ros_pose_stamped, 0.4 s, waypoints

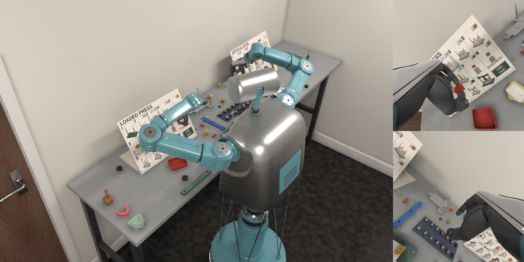R 429 -350 297, 1 -1 -100, 100 0 1, 25, tips 15 19 124, 15 74 126, 7 43 74. L 435 108 230, -1 0 -100, -100 0 1, 10, tips 18 -29 107, 18 -64 108, 6 -45 63. Base. Camera -584 1115 1388, 51 -57 -64, -74 -67 0
right_pose: {position: {x: 0.4287, y: -0.3505, z: 0.2969}, orientation: {x: 0.707, y: 0.707, z: -0.001, w: 0.005}}
right_gripper: {position: 0.0247}
right_thumb: {thumb_x: 0.0150, thumb_y: 0.0190, thumb_z: 0.1243}
right_index: {index_x: 0.0150, index_y: 0.0744, index_z: 0.1258}
right_middle: {middle_x: 0.0066, middle_y: 0.0430, middle_z: 0.0738}
left_pose: {position: {x: 0.4352, y: 0.1082, z: 0.2304}, orientation: {x: 0.709, y: -0.705, z: -0.003, w: 0.001}}
left_gripper: {position: 0.0102}
left_thumb: {thumb_x: 0.0177, thumb_y: -0.0290, thumb_z: 0.1066}
left_index: {index_x: 0.0179, index_y: -0.0636, index_z: 0.1084}
left_middle: {middle_x: 0.0065, middle_y: -0.0447, middle_z: 0.0635}
base: {forward: 0.0000, left: 0.0000, turn_left: 0.000}

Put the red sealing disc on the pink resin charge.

right_pose: {position: {x: 0.4286, y: -0.3503, z: 0.2972}, orientation: {x: 0.707, y: 0.707, z: 0.000, w: 0.005}}
right_gripper: {position: 0.0244}
right_thumb: {thumb_x: 0.0149, thumb_y: 0.0193, thumb_z: 0.1243}
right_middle: {middle_x: 0.0066, middle_y: 0.0430, middle_z: 0.0740}
left_pose: {position: {x: 0.4099, y: 0.0217, z: 0.2357}, orientation: {x: 0.708, y: -0.706, z: -0.003, w: 0.003}}
left_gripper: {position: 0.0000}
left_thumb: {thumb_x: 0.0173, thumb_y: -0.0319, thumb_z: 0.1050}
left_index: {index_x: 0.0188, index_y: -0.0589, index_z: 0.1063}
left_middle: {middle_x: 0.0065, middle_y: -0.0447, middle_z: 0.0634}
base: {forward: -0.0001, left: -0.0001, turn_left: 0.000}
